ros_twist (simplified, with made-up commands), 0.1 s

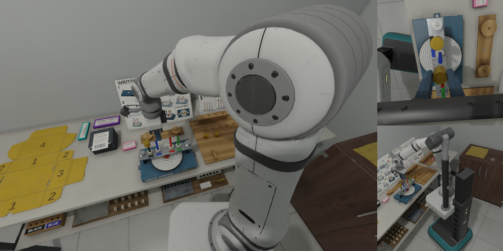R 380 274 1077, 0 0 -100, 96 26 0, 25. Base. Camera 3 150 1544, 68 0 -74, 0 -100 0

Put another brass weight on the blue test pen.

twist: {linear: {x: -0.005, y: 0.036, z: -0.012}, angular: {x: 0.00, y: 0.00, z: 0.00}}
gripper: {position: 0.017}
cmd_vel: {linear: {x: 0.000, y: 0.000}, angular: {z: 0.00}}
